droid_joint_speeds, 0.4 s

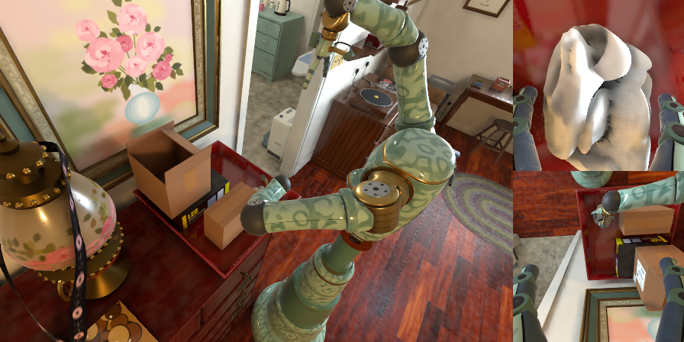R joints 150 -1 -109 60 151 -107 -31, 299 55 559, 0 0 -100, 0 100 0, 83, tips 0 -50 96, 0 49 97. L joints 66 39 -108 110 -148 57 -18, 359 72 46, 41 -16 -90, -36 -93 0, 83, tips 0 50 97, 0 -49 97. Torso joints 751. Camera 60 639 842, 37 -59 -72, -77 -63 13

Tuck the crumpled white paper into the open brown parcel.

[0.00, 0.00, 0.00, 0.00, 0.00, 0.00, 0.00, 0.00, 0.000, 0.000, 0.000, 0.000, 0.000, 0.000, 0.01, 0.01, 0.00, -0.02, 0.02, -0.02, -0.02, 0.00, 0.000, 0.000, 0.000, 0.000, 0.000, 0.000, 0.000]
